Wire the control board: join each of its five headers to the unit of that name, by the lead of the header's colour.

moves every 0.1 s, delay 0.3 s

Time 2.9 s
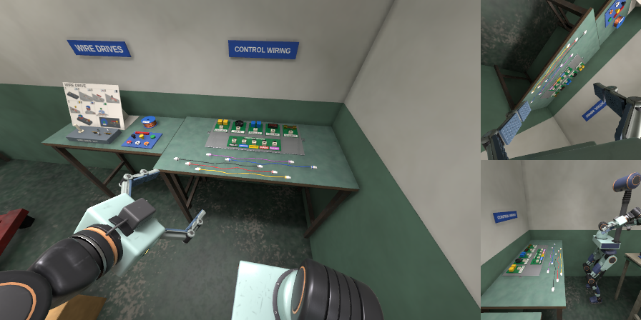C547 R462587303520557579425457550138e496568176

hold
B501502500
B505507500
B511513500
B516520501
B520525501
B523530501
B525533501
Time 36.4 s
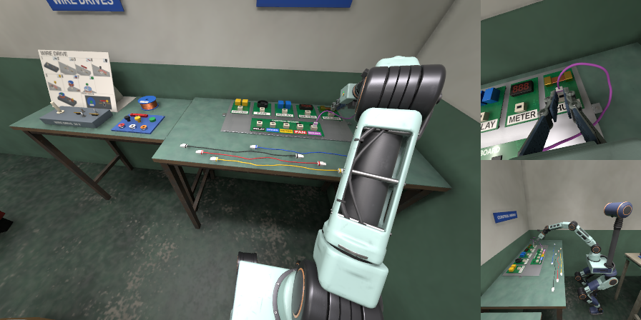C547 R620599433510572569599500486015e563531315

R499503498501500499500
R498504498
R499504498
R500505499
R501505500
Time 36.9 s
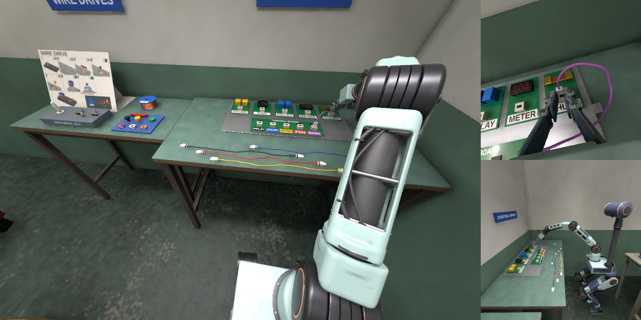C547 R619600433510571569599499486015e563530314

R500504500
R500504500
R500503500
R500505500
R499506500
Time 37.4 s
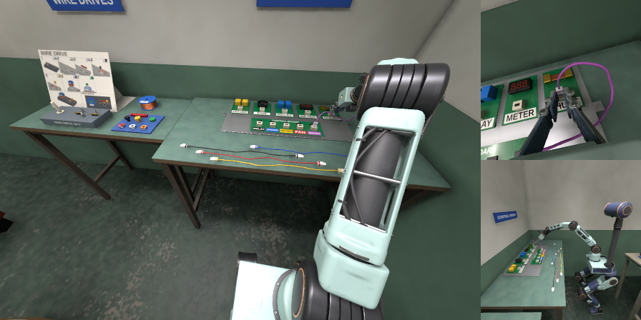C547 R619602433510571569599499486015e563530314

R500508500498500500500
R500509500
R500511500498500501500
R500512499498500501500
R500514499497500501500
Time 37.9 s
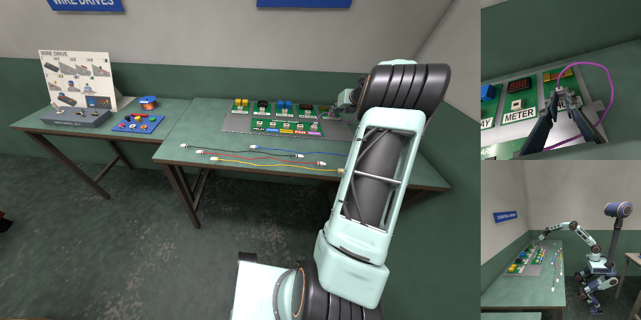C547 R619603433510572569599499486015e563531315

R500514499
R500515499496500501500
R500517499
R500520499
R500522499495500501500
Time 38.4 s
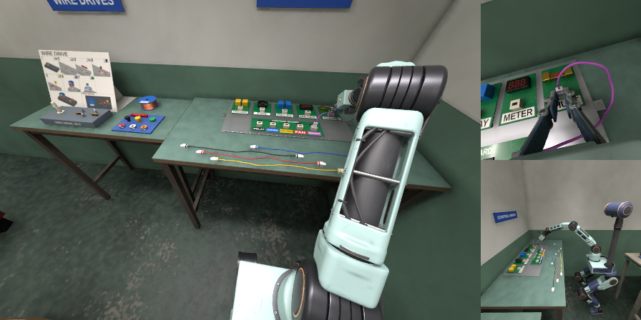C546 R619605433510572569599500486015e564532316

R500524498
R500524498494500501500
R501503502500500500500
hold
R501503502499500500500
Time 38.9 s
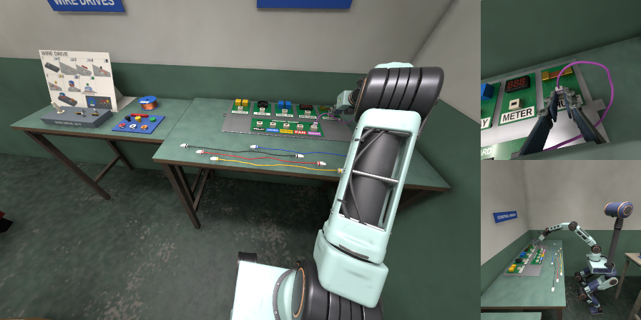C546 R620605433510572569599500486015e564532316

hold
hold
hold
R500501501
hold
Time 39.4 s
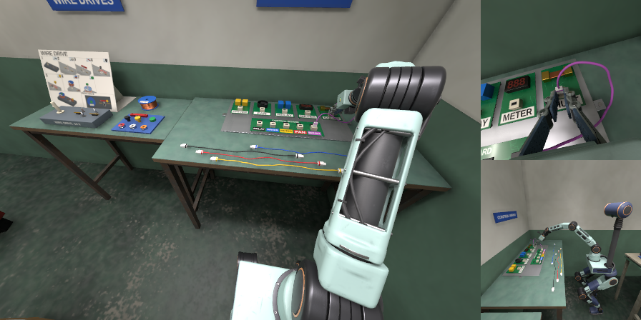C547 R619605433510572568599500486015e564532315

hold
hold
R500500500
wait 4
R500500500500500500513
hold
hold
R499501501
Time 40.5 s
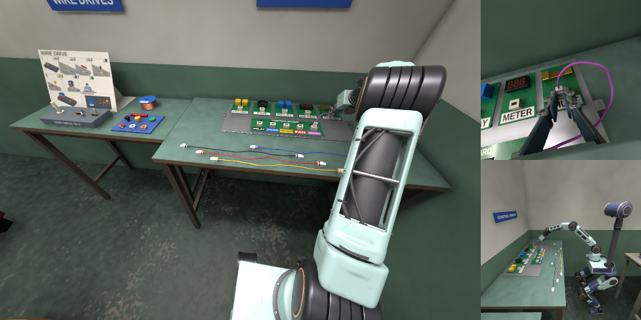C547 R619605433510572568599500486016e564531315

hold
hold
hold
R500492499
R500482498
R500467496
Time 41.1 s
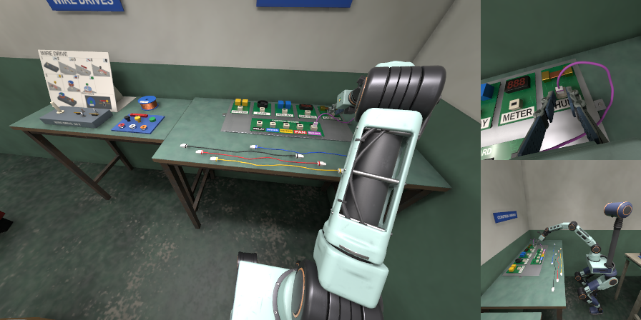C547 R619605433510572568599500486028e564532315

R500456494501500500500
R500448492502501500500
R499444492503502500500
R499444493505503503500
R498444492507504507500
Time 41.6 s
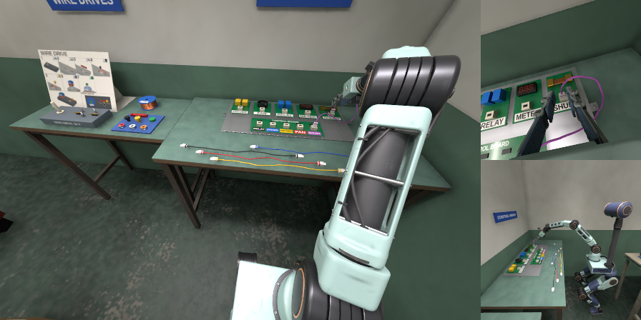C547 R619589431510571569599500485028e562528312

R496446490507505514500
R490447488505506520500
R480456482502507525500
R467466476500507530500
R459482472496506532500
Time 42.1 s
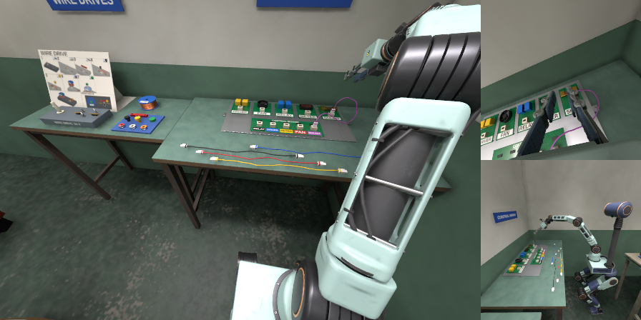C547 R617556425504565576595520477028e561519302

R455495471492505532500
R453502470488505531500
R453504470485504529500
R453507471483504528500
R452511471481505528500e492497497
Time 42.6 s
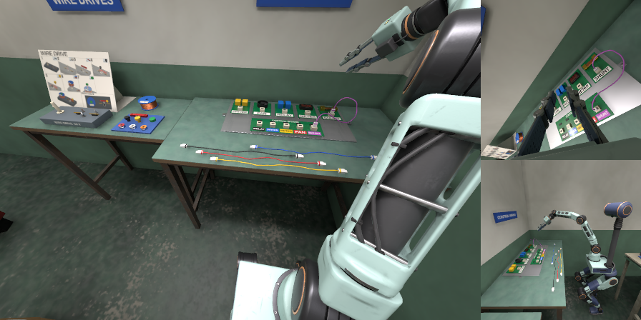C547 R595547410475567571566565462028e558513292

R452516472479505526500
R452522472478506525500
R454528474476507523500
R456532475474507521500
R460537479473507518500
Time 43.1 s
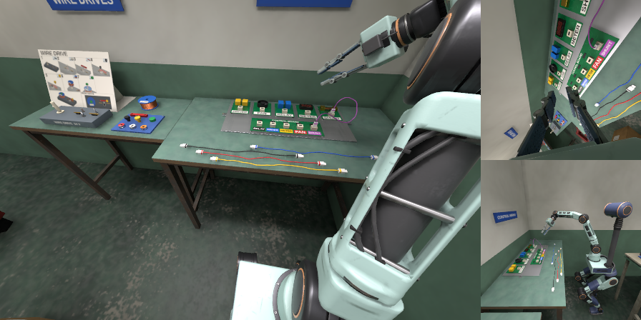C547 R570553394448568551525570433028e553510288

R463541481472507516500
R464545482471507514500
R466548484472506511500
R466549484476505507500
R466551486481504504500
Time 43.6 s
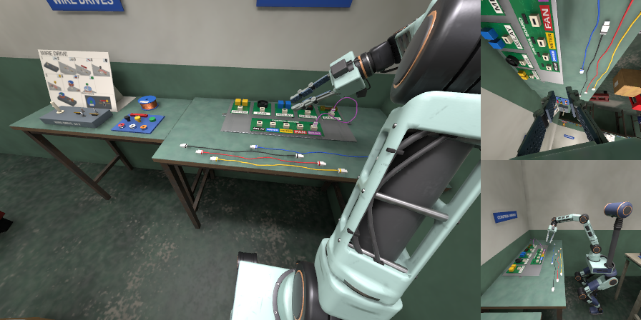C547 R548574383430567525495531405028e551511292

R470546490488502502500
R476541495494501501500
R484529498
R489519500
R495509501
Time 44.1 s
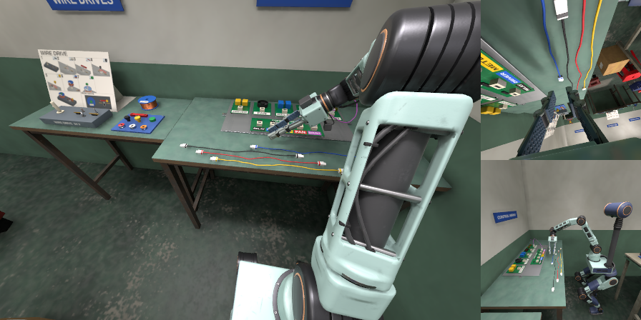C547 R532597377426566510487501401028e548514298

R499503500
hold
hold
R493503502
R485507504500500500495
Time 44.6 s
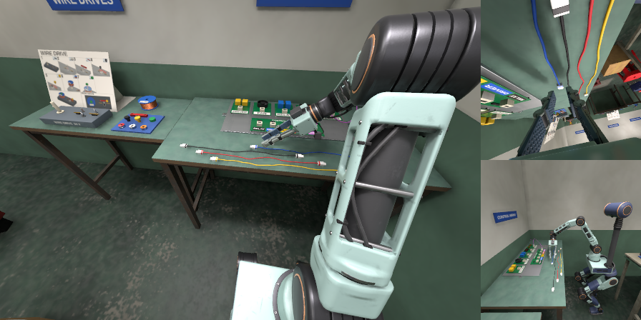C547 R528604377426566510487500401028e547515300

R482508504
R484508503
R488508502
R493508502
R497508502
